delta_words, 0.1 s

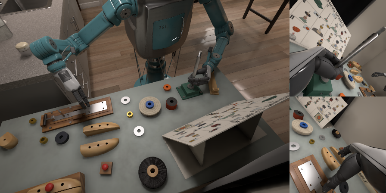R -302 505 393, 1 100 0, 60 0 -80, 96, tips 15 -12 123, 21 106 124, 4 106 125. L 199 565 527, -97 -1 -26, -26 -3 97, 0, tips 18 -44 121, 23 -54 124, 7 -51 122. Base. Camera 661, -4 80 60, 100 5 0

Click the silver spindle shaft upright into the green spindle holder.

R right 1 tipaway 0t500500500 L right 7 near 1 tipaway 0t502475487i497515494m498510495 B500500500
